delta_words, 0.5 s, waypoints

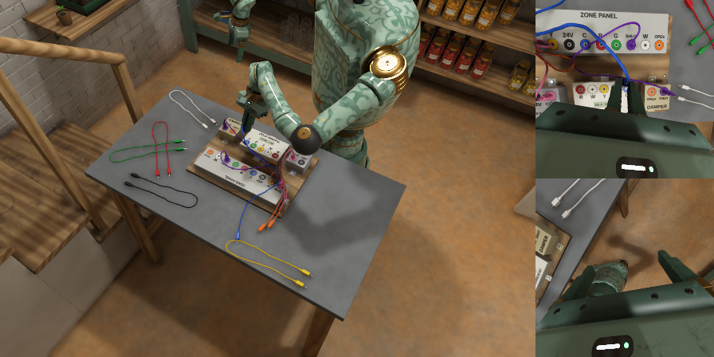R -130 997 1348, -20 98 -6, -32 -1 95, 110. L -74 1043 972, -27 92 -27, -72 -1 69, 11. Base. Camera 1195, 0 81 58, 100 0 0

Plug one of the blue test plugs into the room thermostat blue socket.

R right 0 L right 4 down 62 away 30 tipnear 8 cw 17 tipleft 10 close 11 B500500500
